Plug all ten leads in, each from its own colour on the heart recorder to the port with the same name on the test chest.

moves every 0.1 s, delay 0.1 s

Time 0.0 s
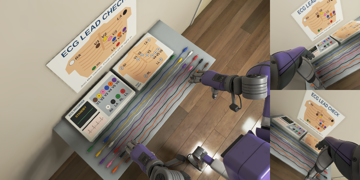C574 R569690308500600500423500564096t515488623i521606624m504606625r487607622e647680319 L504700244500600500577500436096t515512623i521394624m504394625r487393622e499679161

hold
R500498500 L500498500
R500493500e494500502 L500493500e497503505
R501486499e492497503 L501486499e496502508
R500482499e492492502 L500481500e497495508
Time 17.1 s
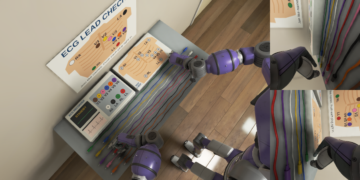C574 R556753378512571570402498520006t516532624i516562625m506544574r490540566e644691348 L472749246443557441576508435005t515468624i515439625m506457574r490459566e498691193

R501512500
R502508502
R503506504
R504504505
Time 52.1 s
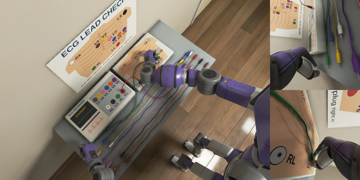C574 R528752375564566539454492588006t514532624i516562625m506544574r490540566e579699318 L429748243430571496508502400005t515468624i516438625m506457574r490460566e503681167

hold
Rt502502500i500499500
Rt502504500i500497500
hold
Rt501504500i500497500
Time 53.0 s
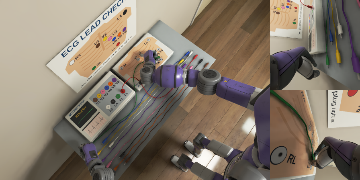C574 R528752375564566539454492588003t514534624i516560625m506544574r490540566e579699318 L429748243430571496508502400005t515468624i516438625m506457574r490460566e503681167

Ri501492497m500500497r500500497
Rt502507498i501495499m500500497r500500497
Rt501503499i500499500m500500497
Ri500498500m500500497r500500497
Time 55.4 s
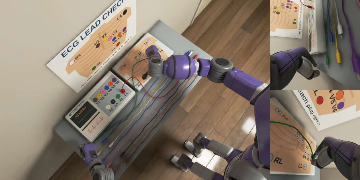C574 R526738371540587528454493589000t514537624i516558624m507545563r490543556e593697333 L429748243430571496508502400005t515468624i516438625m506457574r490460566e503680167

R497484491491499516500t502513496i502487496
R497486491492499516500t502510497i500490497
R496488491491499516500t502505499
R496493490491499516500t503508497i500492497
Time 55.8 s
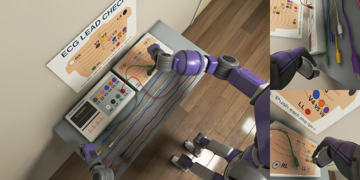C574 R523731366517597516455493589000t513543622i518552623m507545563r490543556e601699336 L429748243430571496508502400005t515468624i516438625m506457574r490460566e503680167

R497497492493499513500t502498502i499502502m500498512r500497510e515506504
Rt502499502i499502502
Ri499500502
Rt502502501i500497501r500500503
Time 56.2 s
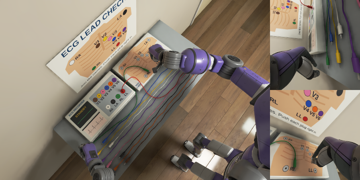C574 R521729363499600507455494589000t513541624i517554625m507543572r490540563e607702338 L429748243430571496508502400005t515468624i516438625m506457574r490460566e503681167

Rt501507498i501493497m499500500
Rt502518494i503482493m500500497r500501498
Rt502518493i503483493r500500497
R500501499500502500500t502510496i502489496m500500498r500500498
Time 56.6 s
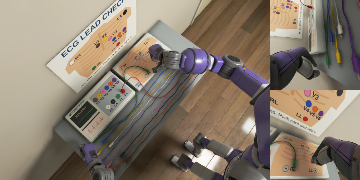C574 R521729363499600507455494589000t514543624i516552625m506543574r490540566e606702338 L429748243430571496508502400005t515468624i516438625m506457574r490460566e503680167

R499503499500506501500t501496499i500502499m500500501r500500501
R497505498499510501500t501487500i499511500m500500502r500500502
R496506497499514502500t501487500i499512500m500500502r500500502
R496506497499517502500
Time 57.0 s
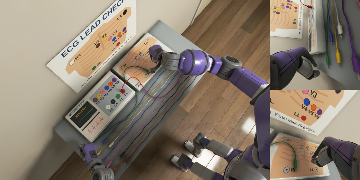C574 R521731362499600506462494592000t514539624i516555625m506543573r490540565e604703336 L429748243430571496508502400005t515468624i516438625m506457574r490460566e503680167

R496507496499517502500t500496500
R495507496499517502500
R495508497499518502500
R495507497499518502500t500501500i499500500
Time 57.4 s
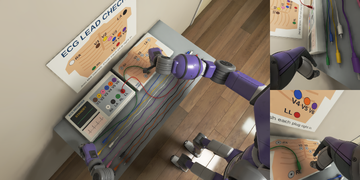C574 R519734360497600505488495599009t515529624i516564625m506543574r490540566e597704331 L429748243430571496508502400005t515468624i516438625m506457574r490460566e503680167

R496507496499517502500
R496507496500517502500
R496507496500517501500
R495508496499517502500
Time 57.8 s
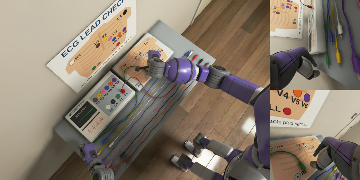C574 R517737359495600504515496599008t515530624i515564625m506543574r490540566e590704326 L429748243430571496508502400005t515468624i516438625m506457574r490460566e503680167

R495510496499517502500
R494512496499516502500
R494512495499514502500
R495510496500510501500
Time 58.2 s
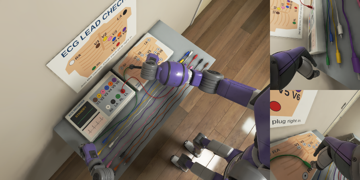C574 R514741357493600504539499592008t515530624i515564625m506543574r490540566e582702319 L429748243430571496508502400005t515468624i516438625m506457574r490460566e503680167

R497507497500507500500
R499504499
hold
R500500500
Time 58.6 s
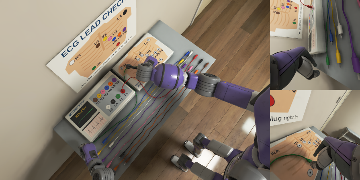C574 R513744356493600504550500587008t515530624i515564625m506543574r490540566e578700315 L429748243430571496508502400005t515468624i516438625m506457574r490460566e503680167

hold
hold
R500503500500500501500t500501500i500499500
R500506500t501507498i501493498m500500499r500500499
R500510501t500502500i500498500m499500500r500500501
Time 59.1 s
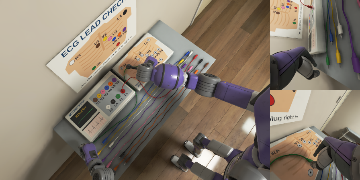C574 R513745356492600504550500587007t515531624i515563625m506543574r490540566e578700315 L429748243430571496508502400005t515468624i516438625m506457574r490460566e503680167

R499511501t500508498i501493498m500500498r500500499
R499511500t501512496i502489496m500500497r500500497
R499509500t500496501i500504501m500500501r500500501
R500507500r500500502e500498502
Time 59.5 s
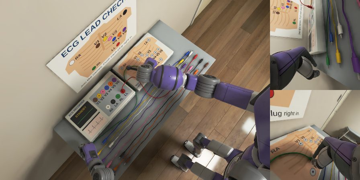C574 R513750356492600504550500587000t516541621i517553622m506543571r490540564e578701314 L429748243430571496508502400005t515468624i516438625m506457574r490460566e503680167

R500505500t499489503i498511503r500500502e501498504
Rt499494502i499504501e501499502
Rt500499501
hold
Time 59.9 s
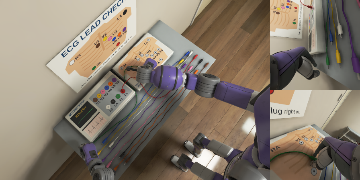C574 R513751356492600505550500587009t515530625i515563625m506543574r490540566e578701315 L429748243430571496508502400005t515468624i516438625m506457574r490460566e503681167

hold
Rt500505499i500497500
Rt500508499i500495500
Ri500494500
Rt500504500i501493500
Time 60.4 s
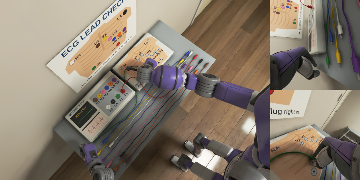C574 R513751356492600505550500587002t515535624i515562626m506543574r490540566e578700315 L429748243430571496508502400005t515468624i516438625m506457574r490460566e503681167

Rt500499500i500496499
Rt501505498i502492497m500500499r500500499
Rt501511496i502488495m500500497r500500497
Rt502515495i502486495
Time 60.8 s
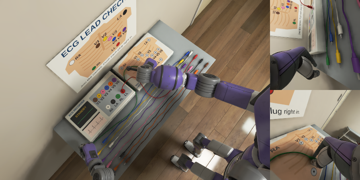C574 R513751356492600505550500587000t515535624i516558626m506544574r490540566e578700315 L429748243430571496508502400005t515468624i516438625m506457574r490460566e503681167

Rm500500497r500500497
Rm500500497r500500497
Rm500500497
Rm500500497r500500497
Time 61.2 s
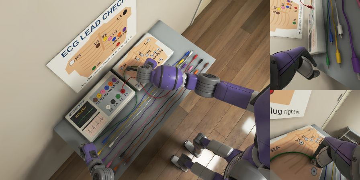C574 R513751356492600504550500587000t515536624i516558625m506544570r490540561e578700315 L429748243430571496508502400005t515468624i516438625m506457574r490460566e503681167

hold
Ri502487495m500500497r500501497
R500499500
R501498500500499500500
R503496503500495500500t502514495m500500497r500501498
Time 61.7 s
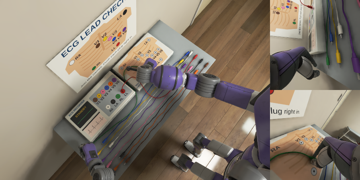C574 R513751356492600504549500587000t515536624i516557625m506544566r490541558e578700315 L429748243430571496508502400005t515468624i516438625m506457574r490460566e503681167

R505495506500491500500
R508496510500487500500
R510498512500484500500m500501499r500501499
R512499513500482500500
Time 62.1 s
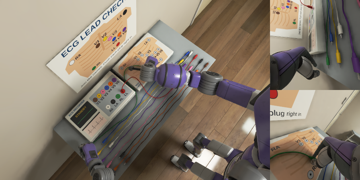C574 R515749359492600504538500592000t515536624i516558625m506544564r490542556e584704320 L429748243430571496508502400005t515468624i516438625m506457574r490460566e503681167

R512499512500482500500
R511498512499482500500
R511498513499481500500
R511499513500481500500e529500518
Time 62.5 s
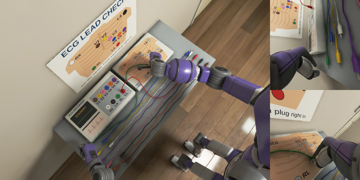C574 R520748364491600501511500599000t515537624i516558625m506545563r490543555e596708327 L429748243430571496508502400005t515468624i516438625m506457574r490460566e503681167

R511499513500482500500
R511499513500482500500
R512499513499481501500
R512500513499481501500
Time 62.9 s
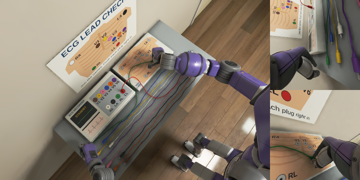C574 R524748370492600499483500599000t515537624i516558625m506545563r490543555e608708334 L429748243430571496508502400005t515468624i516438625m506457574r490460566e503681167

R512501514500482500500
R512502514500482500500
R511501513500482501500
R511501513500482501500
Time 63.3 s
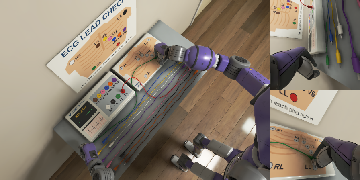C574 R530748375492600496455500590000t515537624i516558625m506545563r490543555e619706339 L429748243430571496508502400005t515468624i516438625m506457574r490460566e503681167

R512501514500482500500
R512502514500482500500
R511502513500482500500
R509503511500484500500
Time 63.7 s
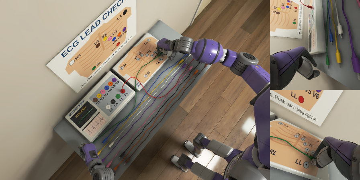C574 R535749381494600494433500574000t515537624i516558625m506545563r490543555e626704342 L429748243430571496508502400005t515468624i516438625m506457574r490460566e503681167

R506503508500487500500
R504504504499491500500
R502504501499495500500
hold
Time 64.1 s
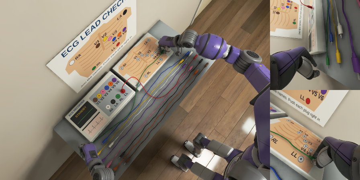C574 R538750385495600492419500559000t515537624i516558625m506545563r490543555e628702343 L429748243430571496508502400005t515468624i516438625m506457574r490460566e503681167

R500501500
hold
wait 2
Rt501510496i501492497
Rt500503499i500498499
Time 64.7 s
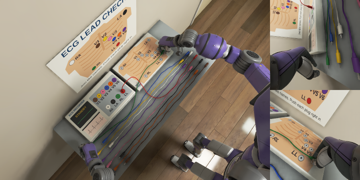C574 R538751385495600492418501558000t515537624i516558625m506545563r490543555e628702343 L429748243430571496508502400005t515468624i516438625m506457574r490460566e503681167

Rt500499500i500501500
Rt500498500
Rt500498500i500501500
Rt500498500i500501500
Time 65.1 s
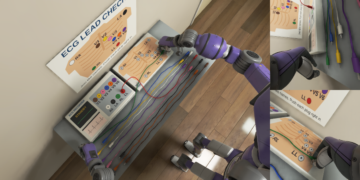C574 R538751385495600492418501558003t515535624i516560626m506545563r490543555e628702343 L429748243430571496508502400005t515468624i516438625m506457574r490460566e503681167

hold
Rm500500501r500500501
Rt500499500i499501500m500501503r500498505
Rm500499507r500497506
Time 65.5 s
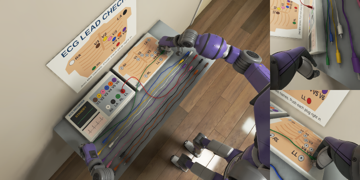C574 R538751385495600492418501558005t515533624i516561626m506545564r490543556e628702343 L429748243430571496508502400005t515468624i516438625m506457574r490460566e503681167

R500499500501500500500i500501500m500499504r500498506
R500497500502500499500m500500503r500499504
R500495499503501497500m500500502r500500503
R499490498507502494500r500500503
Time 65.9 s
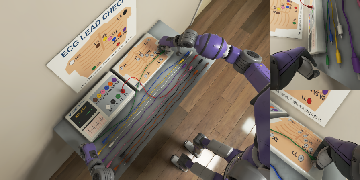C574 R538750385496600494419500558006t515533624i516562626m506545569r490540563e628702343 L429748243430571496508502400005t515468624i516438625m506457574r490460566e503681167

R498487498511503492500m500500502
R498489498513504490500m500500502e491493503
R497493497514504489500m500500502r500500501
R497494498515504488500m500500502
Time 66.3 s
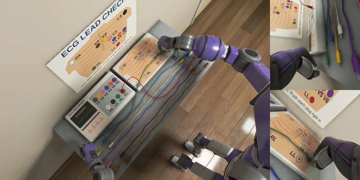C574 R538746384509599511422501562005t515533624i516562626m506544572r490540565e626700344 L429748243430571496508502400005t515468624i516438625m506457574r490460566e503681167

R497496498515504488500
R497497497515504488500m500500502
R497498497515504488500
R498498498516504488500m500499501
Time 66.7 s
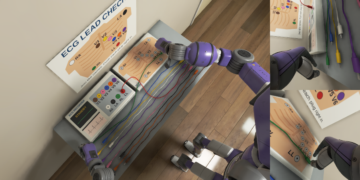C574 R537743384528591532426499567005t515533624i516562626m507544574r490540566e618699343 L429748243430571496508502400005t515468624i516438625m506457574r490460566e503681167

R498499498515504488500
R498498498515504489500
R497499497515504489500
R498501498514504488500
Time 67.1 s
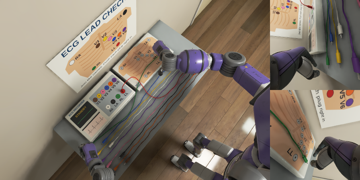C574 R537742384544575549430496571005t515533624i516562626m507543574r490540566e609700340 L429748243430571496508502400005t515468624i516438625m506457574r490460566e503681167

R498502499513504489500
R499502499510503493500
R500502499506501496500
R500501500503500498500
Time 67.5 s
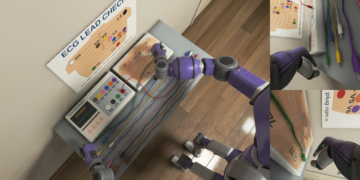C574 R537742384556559558432492573005t515533624i516562626m507543574r490540566e601701335 L429748243430571496508502400005t515468624i516438625m506457574r490460566e503681167

hold
hold
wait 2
R500505500
R500510500500500499500
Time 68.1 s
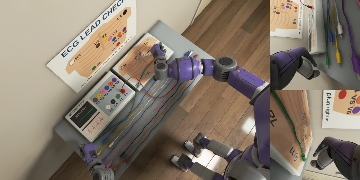C574 R537742384557558559432492573005t515533624i516562626m507543574r490540566e600701335 L429748243430571496508502400005t515468624i516438625m506457574r490460566e503681167

R500514500e497502497
R500516500e497502496
R501515500
R500513500
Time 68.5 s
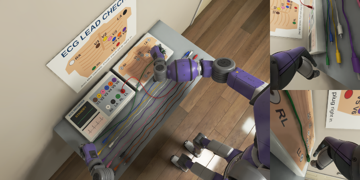C574 R537748384557557559432493573005t515533624i516562626m507543574r490540566e599702333 L429748243430571496508502400005t515468624i516438625m506457574r490460566e503681167

R500509499
R500505499
R500503500
Rt501499501
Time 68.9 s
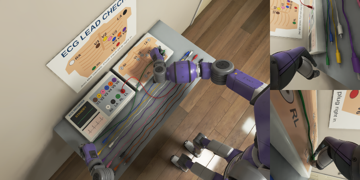C574 R537752384557557559432492573005t514533624i516562626m507543574r490540566e598704332 L429748243430571496508502400005t515468624i516438625m506457574r490460566e503680167

hold
hold
Rt502502500i500497500
Rt501505500i500494500
hold
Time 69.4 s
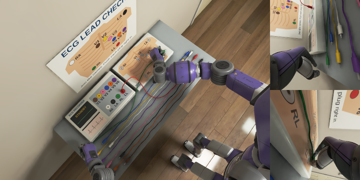C574 R537752384557557559432493573005t514533624i516561626m507543574r490540566e598704332 L429748243430571496508502400005t515468624i516438625m506457574r490460566e503680167

Rt502506500i501494500
Rt502504498i501495498
Rt503508497i502491496m500500497r500500498
Rt503512496i502487495r500500497
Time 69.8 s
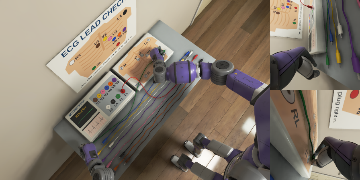C574 R537752384557557559432493573001t513535625i516558627m507543574r490540566e598704332 L429748243430571496508502400005t515468624i516438625m506457574r490460566e503680167

Rt502509497i501492497m500500497
Rt502510497i501492497m500500497r500500497
Rt502506498i501495498m500500497r500500497
Ri501495499m500500497
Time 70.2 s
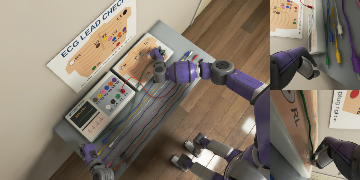C574 R537752384557557559432493573000t513535624i516557625m507544570r490540562e598704332 L429748243430571496508502400005t515468624i516438625m506457574r490460566e503680167

Rt503507498i501494498m500500497r500501498
Rt503511497i502489496m500500497r500501498
R500499500t503512497m500500497r500501497
R500497500m500500497
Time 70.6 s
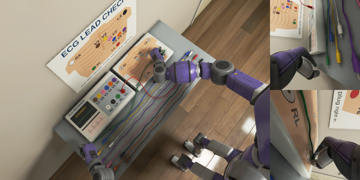C574 R537752384557557559432493573000t514535624i516557625m507544566r490541559e598704332 L429748243430571496508502400005t515468624i516438625m506457574r490460566e503680167

R500495500m500501498r500501498
R500492500
R500490500
R500493500m500501499r500501499
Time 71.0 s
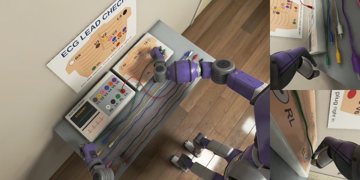C574 R537749384557557559432492573001t515535624i517557625m507545564r490542557e599703332 L429748243430571496508502400005t515468624i516438625m506457574r490460566e503680167

hold
hold
R500496500499500501500
R499491499497501503500
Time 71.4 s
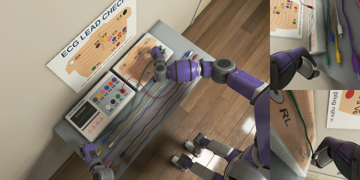C574 R537748384557557559432493573001t515535624i517557625m507545563r490543556e599703333 L429748243430571496508502400005t515468624i516438625m506457574r490460566e503680167

R497486496495501507500
R496481493492501511500
R494479490490502514500
R492478488489502515500t501513496i501488496
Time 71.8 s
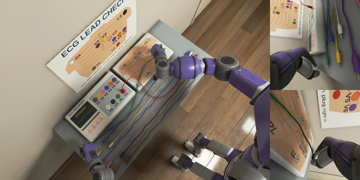C574 R535741381550569552434491575001t515535624i517557625m507545563r490543556e602701336 L429748243430571496508502400005t515468624i516438625m506457574r490460566e503680167

R491479487488502515500t501512496i501489496
R492479487488502515500e507494507
R492480487489502515500
R493481488489502515500t502513496i502488496
